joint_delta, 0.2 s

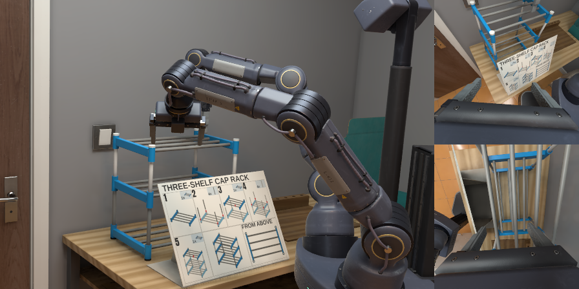R joints 25 18 6 54 -21 101 -55, 436 -480 399, -1 0 -100, 51 -86 0, 90. L joints -16 43 27 52 0 78 -57, 521 -104 423, -4 -65 -76, -100 6 0, 110. Torso joints 589. Base. Camera 631 1386 677, -14 -97 -17, -99 13 6

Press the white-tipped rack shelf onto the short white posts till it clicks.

R493419503585508504515500 L500501500499500500500500 B500500500
